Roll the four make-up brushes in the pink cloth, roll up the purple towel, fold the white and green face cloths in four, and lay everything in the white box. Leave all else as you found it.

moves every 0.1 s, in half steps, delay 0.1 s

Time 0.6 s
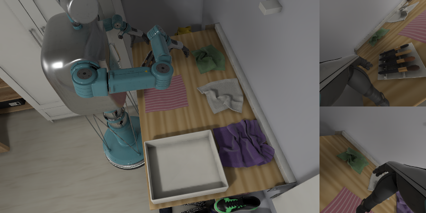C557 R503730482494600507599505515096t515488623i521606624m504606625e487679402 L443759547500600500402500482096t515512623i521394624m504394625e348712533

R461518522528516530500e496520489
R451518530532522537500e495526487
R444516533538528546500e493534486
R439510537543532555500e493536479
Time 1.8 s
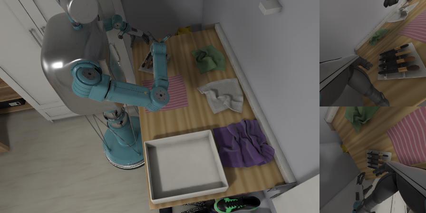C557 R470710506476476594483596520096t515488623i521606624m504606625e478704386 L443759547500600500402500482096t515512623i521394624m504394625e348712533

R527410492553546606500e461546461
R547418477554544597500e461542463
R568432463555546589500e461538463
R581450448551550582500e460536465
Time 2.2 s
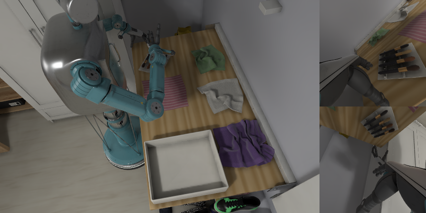C557 R481694502527447580444559558096t515488623i521606624m504606625e470712378 L443759547500600500402500482096t515512623i521394624m504394625e348712533

R593476435545554577500e459534468
R597502421540556575500e459532468
R599532409531560576500e457530469
R591556397526560578500e458526471
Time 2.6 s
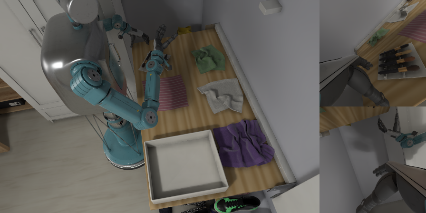C557 R504694485581460544455508589096t515488623i521606624m504606625e462718371 L443759547500600500402500482096t515512623i521394624m504394625e348712533

R581576388522562579500e456524473
R568594380521564582500e457522475
R553602375522564586500e458520479
R538602369527564588500
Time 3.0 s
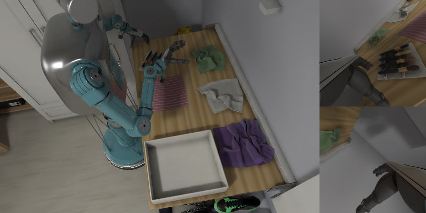C557 R519715458599513500503479598096t515488623i521606624m504606625e454723365 L443759547500600500402500482096t515512623i521394624m504394625e348712533

R522594367536566589500
R509578376546566586500
R498558393549562576500
R490542412546556564500
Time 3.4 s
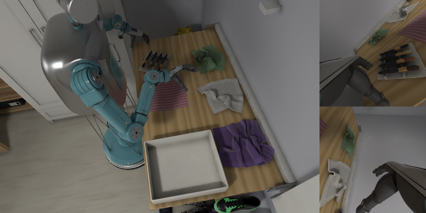C557 R520734432566571474559473576096t515488623i521606624m504606625e445727363 L443759547500600500402500482096t515512623i521394624m504394625e348712533

R484532425542550553500
R479528435540546545500
R476522445536542540500
R473518454530536536500
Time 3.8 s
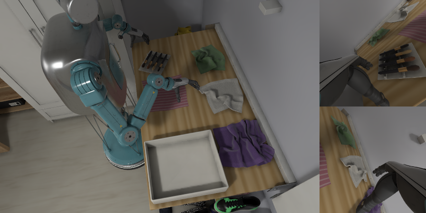C557 R515741418528594483588481544096t515488623i521606624m504606625e439729363 L443759547500600500402500482096t515512623i521394624m504394625e348712533

R473516461524530532500
R475512466520526527500e488502496
R480508473516522522500
R484506480512516517500
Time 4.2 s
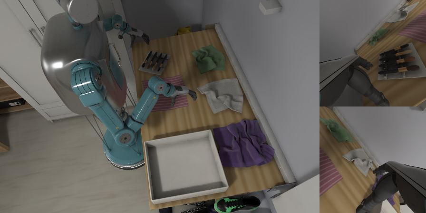C557 R509744411506600495597495523096t515488623i521606624m504606625e436730363 L443759547500600500402500482096t515512623i521394624m504394625e348712533

R486504486508512512500
R491502493506508506500
R497500497
R500500500501500502500
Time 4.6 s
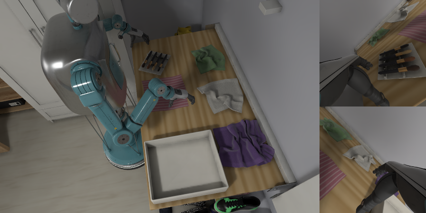C557 R507744410500600500598500517096t515488623i521606624m504606625e434730363 L443759547500600500402500482096t515512623i521394624m504394625e348712533

hold
hold
L505502496500502500500t500498500i500501500m500501500
L513504493500506500500t500493502i500504501m500503500
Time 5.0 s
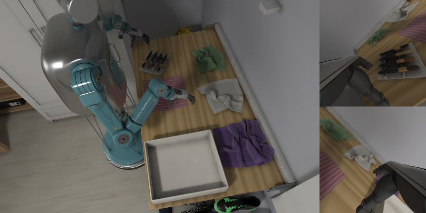C557 R507744410500600500598500518096t515488623i521606624m504606625e434730363 L443759547500600500401500483096t515512623i521395624m504394625e348712534

L521506488500508500500t500497501m500504500
L526508484500510500500t500496501i500505501m500502500
L528508484500512500500t500499500i500502500
L528508484500514500500t500492501i500505501m500502500
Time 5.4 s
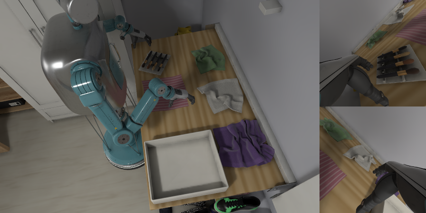C557 R507744410500600500598500518096t515488623i521606624m504606625e434730363 L449760543500600500400500491092t515506625i521400625m504397625e353715536

L527510482500514500500t500499500i500502500
L531510487500512500500t500496500i500505500m500505500
L533512490500512500500m500505500
L500504506498500501500i500504500m500505500
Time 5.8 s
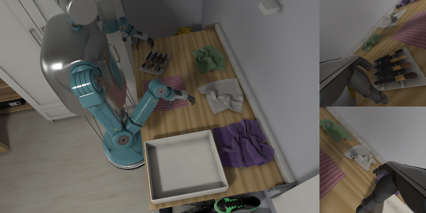C557 R507745409500600501598500518096t515488623i521606624m504606625e434730363 L451761541500600500400500495083t515502625i521405626m504401625e356716538

Lt500497500m500505500
L503504508t500494500i500505500m500503500
Lt500480500i500513500m500507500
Lt501467497i499522499m500511499
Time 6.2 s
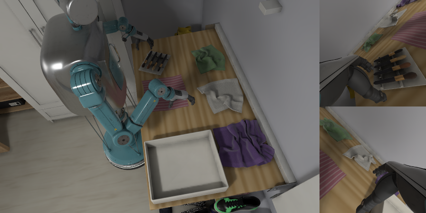C557 R506745409500600501598500518096t515488623i521606624m504606625e434730363 L451761540500600500400500495070t515494625i521412626m504407625e356716538

L501504508t502467496i499520499m500513499
Lt501479496i500512499e502510487
Lt501492498e503514480
Lt500499500e505514477
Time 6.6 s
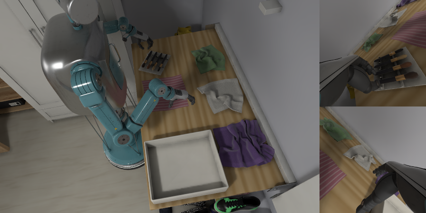C557 R507744410500600500598500518096t515488623i521606624m504606625e434730363 L452762542500600499400500496023t517463621i521431625m504419624e356717536

hold
hold
hold
hold
